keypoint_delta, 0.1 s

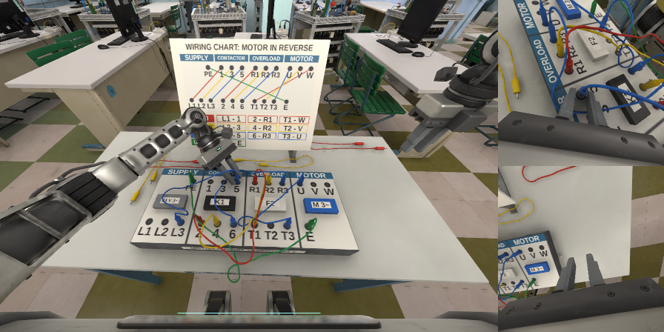R 399 277 294, 0 100 -1, 100 0 1, 21. L -44 427 309, 54 73 -42, -62 0 -79, 21. Base. Head 0 50. Camera 496, 0 77 64, 100 0 0

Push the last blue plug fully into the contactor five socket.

R496502504500500502500500502 L497497502496500495504500505 E499500
